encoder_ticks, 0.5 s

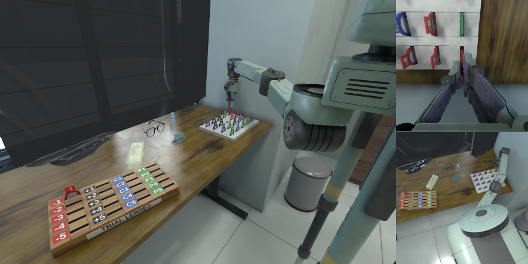R joints 65 98 -93 30 -83 95 -119, 683 -543 86, 0 0 -100, 99 -10 0, 3. Torso joints 579. Base. Camera 237 523 451, 49 -75 -44, -83 -55 2
2787,3161,988,2386,1101,3129,691,3,579,0,0,2048

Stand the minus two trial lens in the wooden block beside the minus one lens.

2887,3230,1036,2682,1150,3169,897,0,579,0,0,2048
